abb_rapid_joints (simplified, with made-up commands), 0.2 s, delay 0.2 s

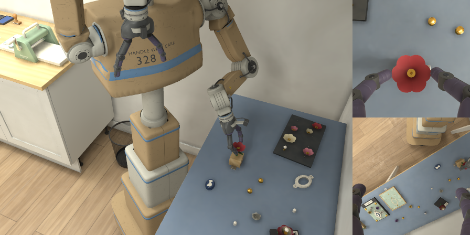R joints 166 7 -127 88 -84 75 58, 299 -176 608, 0 0 -100, 0 100 0, 126, tips 0 -74 146, 0 74 147. L joints 28 24 -78 105 50 -101 148, 360 208 105, 35 24 -91, 56 -83 0, 55, tips 0 36 146, 0 -35 146. Torso joints 749. Base. Camera 1043 -509 1148, -63 38 -68, 52 85 0
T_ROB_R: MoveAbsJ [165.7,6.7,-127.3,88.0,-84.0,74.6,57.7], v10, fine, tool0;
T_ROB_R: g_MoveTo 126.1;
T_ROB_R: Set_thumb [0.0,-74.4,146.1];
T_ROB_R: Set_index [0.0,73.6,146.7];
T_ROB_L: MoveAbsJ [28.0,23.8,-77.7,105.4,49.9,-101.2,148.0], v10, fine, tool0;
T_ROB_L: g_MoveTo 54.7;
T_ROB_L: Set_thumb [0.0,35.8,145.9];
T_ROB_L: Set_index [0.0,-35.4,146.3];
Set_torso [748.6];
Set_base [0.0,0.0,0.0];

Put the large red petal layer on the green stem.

T_ROB_L: MoveAbsJ [25.9,22.8,-76.3,103.1,50.3,-98.5,146.4], v50, fine, tool0;
T_ROB_L: g_MoveTo 39.6;
T_ROB_L: Set_thumb [0.0,33.8,146.5];
T_ROB_L: Set_index [0.0,-32.3,146.3];
Set_base [0.1,0.0,0.0];
